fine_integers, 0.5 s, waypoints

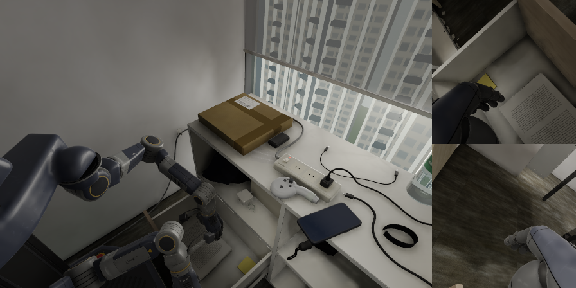R 426 14 470, 1 3 -100, 49 -87 -2, 96, tips 15 -12 123, 21 106 124, 4 106 125, -13 107 122, -28 104 102. L 384 320 341, -37 38 -85, -60 60 53, 96, tips 15 9 124, 21 -103 125, 4 -103 125, -13 -104 122, -28 -102 104. Camera 562 -200 1287, -14 74 -66, 99 12 -7
42612,1356,47036,-30110,-7866,-237,9600,1493,-1202,12307,2112,10563,12425,394,10632,12533,-1255,10667,12163,-2815,10435,10223,38425,32034,34139,10851,-26177,-7556,9600,1491,929,12377,2113,-10305,12486,405,-10296,12519,-1263,-10365,12157,-2795,-10174,10374

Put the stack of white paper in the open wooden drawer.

42612,1347,47042,-30102,-7861,-256,9600,1492,-1200,12307,2113,10562,12425,393,10631,12533,-1256,10666,12164,-2816,10434,10224,37922,32388,36520,10806,-26145,-7466,9600,1485,1237,12298,2112,-10617,12408,407,-10653,12519,-1263,-10725,12155,-2842,-10483,10173
